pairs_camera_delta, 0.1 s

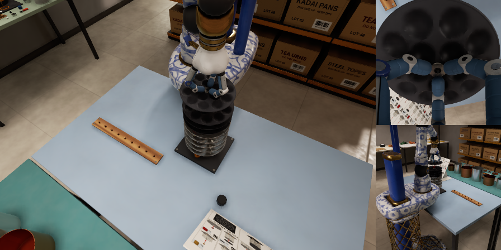R 59 -100 569, 3 57 82, 99 -14 6, 17, tips 0 -19 132, 15 8 133, -13 7 132. Base. Camera 1515, -3 -58 -82

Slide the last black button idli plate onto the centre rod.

position x=+3 y=+2 z=+5 rotation rx=+0.0 ry=+0.3 rz=-0.2 grip=-15 thumb thumb_x=+0 thumb_y=+2 thumb_z=-1 index index_x=-6 index_y=-3 index_z=-4 middle middle_x=+6 middle_y=-3 middle_z=-4 | base forward=+0 left=+0 turn_left=+0.0
